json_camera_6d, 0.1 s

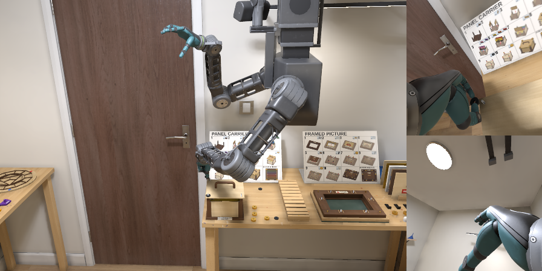R -121 -382 1490, -60 59 -54, -51 -81 -31, 96, tips 15 -12 123, 21 106 124, 4 106 125, -13 107 122. L 17 216 1851, 7 93 35, 19 34 -92, 7, tips 17 -30 107, 18 -61 109, 6 -45 64, -10 -42 57. Base. Camera 992, -3 -94 -35
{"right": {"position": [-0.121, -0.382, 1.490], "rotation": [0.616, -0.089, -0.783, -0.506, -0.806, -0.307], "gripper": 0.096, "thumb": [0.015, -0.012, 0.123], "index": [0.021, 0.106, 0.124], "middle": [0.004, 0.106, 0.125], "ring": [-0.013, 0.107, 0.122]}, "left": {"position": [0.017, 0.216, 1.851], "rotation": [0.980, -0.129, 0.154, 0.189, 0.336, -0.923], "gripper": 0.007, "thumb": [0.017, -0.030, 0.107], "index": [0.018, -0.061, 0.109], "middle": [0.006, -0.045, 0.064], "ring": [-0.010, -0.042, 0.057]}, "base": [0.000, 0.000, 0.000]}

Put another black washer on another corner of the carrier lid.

{"right": {"position": [-0.121, -0.382, 1.490], "rotation": [0.616, -0.089, -0.783, -0.506, -0.806, -0.307], "gripper": 0.096, "thumb": [0.015, -0.012, 0.123], "index": [0.021, 0.106, 0.124], "middle": [0.004, 0.106, 0.125], "ring": [-0.013, 0.107, 0.122]}, "left": {"position": [0.022, 0.215, 1.852], "rotation": [0.980, -0.127, 0.155, 0.189, 0.336, -0.923], "gripper": 0.000, "thumb": [0.016, -0.033, 0.105], "index": [0.019, -0.055, 0.106], "middle": [0.006, -0.045, 0.064], "ring": [-0.010, -0.041, 0.058]}, "base": [0.000, 0.000, 0.000]}
